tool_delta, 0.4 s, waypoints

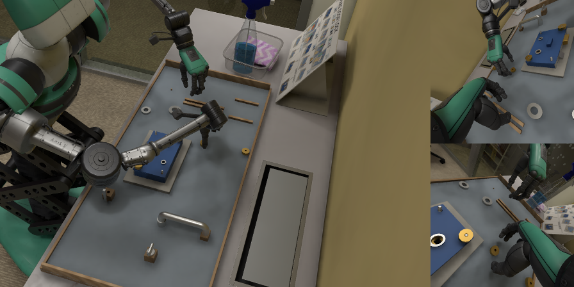R 52 1037 1016, 0 100 0, 2 0 100, 55, tips 15 12 124, 24 82 125, 6 82 125, -10 40 66, -21 39 59. L -4 978 1181, -1 100 0, -63 0 78, 30, tips 15 -24 124, 24 -69 126, 7 -70 125, -10 -40 66, -21 -39 60. Base. Camera 1838, 6 72 69, 100 -8 0

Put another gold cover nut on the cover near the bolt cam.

R501499518500500499490t500506500i500493500m500493500r500500500l500500500 L500500501500500500499t500500500i500500500m500500500r500500500l500500500 B500500500
